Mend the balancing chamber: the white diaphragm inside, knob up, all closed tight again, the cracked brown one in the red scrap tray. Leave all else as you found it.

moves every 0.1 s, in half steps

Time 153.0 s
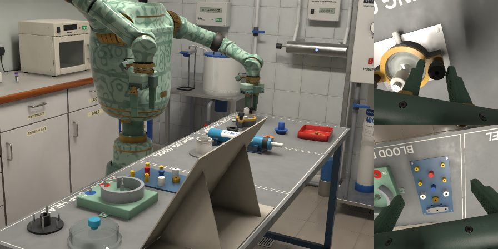C516 R467601645500600500540500592110e408505659 L580638821500600500584500555035e540566879

hold
L499500502
hold
hold
hold
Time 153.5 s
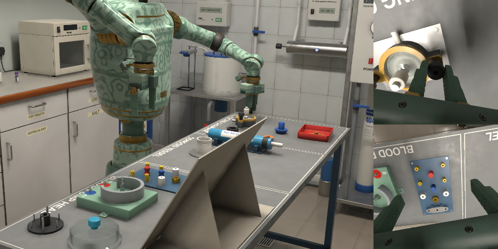C516 R467601645500600500540500592110e408505659 L580638821500600500584500555025e540566879

L498500499500526500500
L498500499500570500500
L498500499499602502500
L498500499499614502500
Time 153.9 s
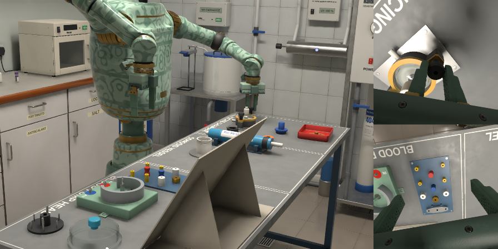C516 R467601645500600500540500592110e408505659 L580638821501600500600499505025e540564879

L498500501499616502500
L498500501499616502500
L498500499499616502500e507480498
L498500499499616502500
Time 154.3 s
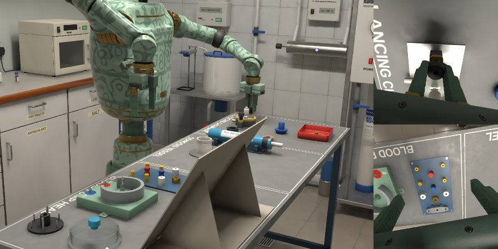C516 R467601645500600500540500592110e408505659 L580638821501600500571500429025e541561879

L498500499499616502500
L498500499499616502500
L498500499500616500500
L498500499500618500500
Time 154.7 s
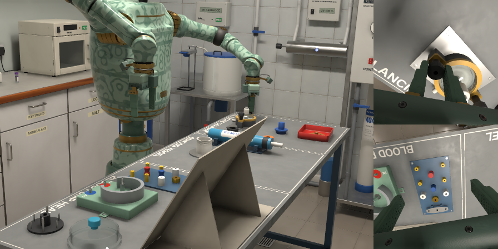C516 R467601645500600500540500592110e408505659 L580638822500600500505500400025e542558878

L498500499500618500500
L498500499499616502500
L498500499499616502500
L498500499499616502500
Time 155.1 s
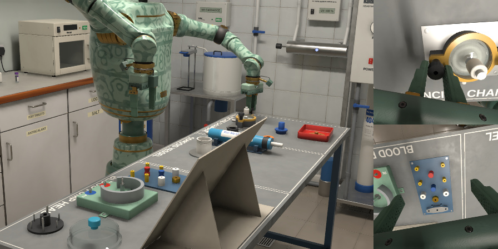C516 R467601645500600500540500592110e408505659 L580638822501600500422501437025e543556878

L498500499499616502500e505484497
L498500499499616502500
L496502499499616502500
L496502499499616502500
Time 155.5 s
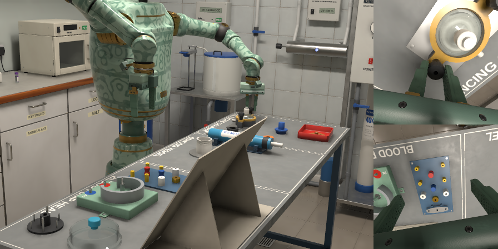C516 R467601645500600500540500592110e408505659 L580638822501600500400501505025e544553877

L496502499499616504500
L496502499499616504500
L496502499499616502500
L496502499499616502500e506484493
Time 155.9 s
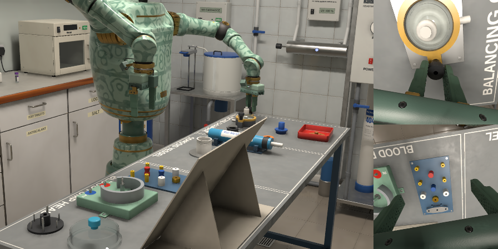C516 R467601645500600500540500592110e409505659 L580638822501600500437501578025e545551877

L496502499499616502500
L496502499499616502500
L496502499499592502511
L496502501501546502500
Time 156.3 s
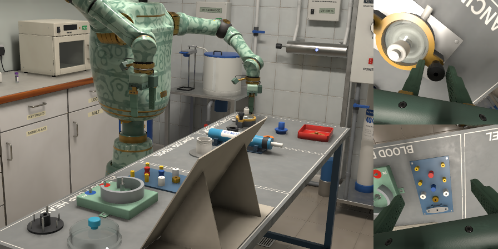C516 R467601645500600500540500592110e408505659 L580639821500600500514500599036e546549875

hold
L500498500500500500500
L500498500500476500500
L500498500500434500500
